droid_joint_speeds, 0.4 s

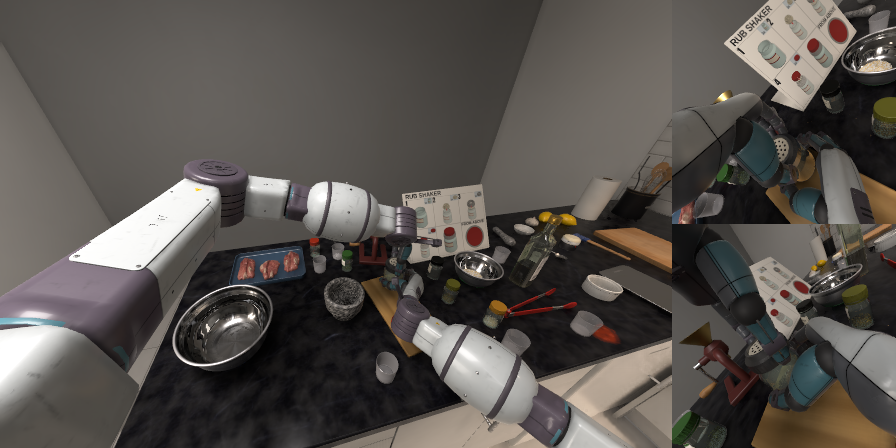R joints 57 27 -73 97 -15 -60 152, 787 59 954, 62 65 -45, 72 -69 1, 65, tips 23 16 153, 29 100 154, 6 102 155. L joints 103 30 -107 94 52 -65 84, 787 49 1024, 0 1 -100, -99 -10 0, 61, tips 23 -17 153, 30 -98 154, 5 -100 155. Torso joints 551. Base. Camera 136 31 1555, 80 31 -51, 37 -93 0

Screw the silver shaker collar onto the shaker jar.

[0.00, 0.00, 0.00, 0.00, 0.00, 0.01, 0.00, 0.58, 0.000, 0.000, 0.000, 0.000, 0.000, 0.000, 0.000, 0.000, 0.000, 0.11, 0.13, -0.18, -0.12, 0.68, 0.96, -1.64, 0.61, 0.000, 0.000, 0.000, 0.000, 0.000, 0.000, 0.000, 0.000, 0.000, 0.000, 0.000, 0.000, 0.000]
